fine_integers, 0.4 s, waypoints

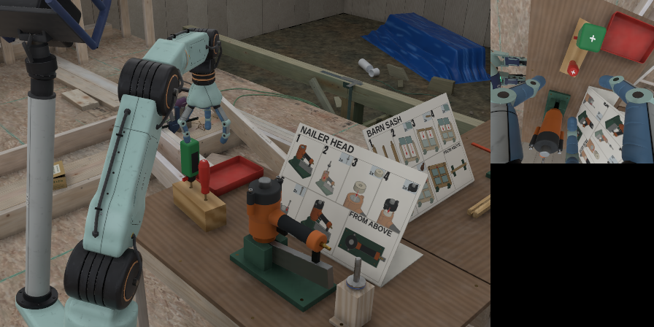R 422 313 284, 0 0 -100, 99 -17 0, 93, tips 0 -54 147, 47 27 147, -47 27 147. Base. Camera -374 -888 971, 54 70 -48, 79 -61 -1
42165,31305,28393,24019,20242,5,9262,0,-5418,14657,4711,2716,14688,-4706,2723,14672,0,0,0

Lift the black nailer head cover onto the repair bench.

42013,16936,29473,25647,18091,-13,9312,0,-5421,14689,4744,2745,14687,-4713,2714,14690,13,11,0
